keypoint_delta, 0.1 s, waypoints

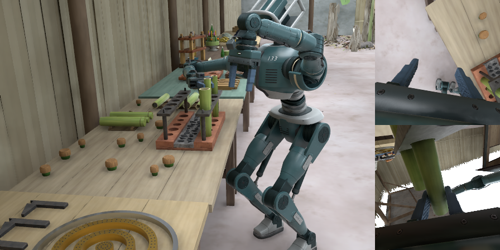R 74 360 1732, 32 0 -95, 95 2 32, 31. L 165 275 1299, -16 98 -8, -57 -2 82, 77. Base. Camera 1350, -1 30 95, 100 5 0

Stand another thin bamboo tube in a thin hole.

R499543498527503510469501491 L499500499500501501499500500 B500500500
